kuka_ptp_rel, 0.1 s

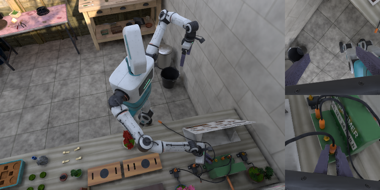R joints 78 27 -97 59 68 -38 31, 741 -187 78, 62 15 -77, 24 -97 0, 17. L joints 0 129 33 109 -41 102 -144, 309 314 442, 0 0 -100, 0 -100 0, 128. Torso joints 396. Base. Camera 495 -592 1273, -31 47 -83, 87 48 -6

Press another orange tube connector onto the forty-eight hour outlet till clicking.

R: PTP_REL {A1 -0.39, A2 -0.29, A3 0.03, A4 -0.60, A5 0.03, A6 0.34, A7 -0.25}
R: GRIP(0.0)
L: PTP_REL {A1 -0.13, A2 0.08, A3 0.01, A4 -0.09, A5 -0.01, A6 -0.05, A7 -0.05}
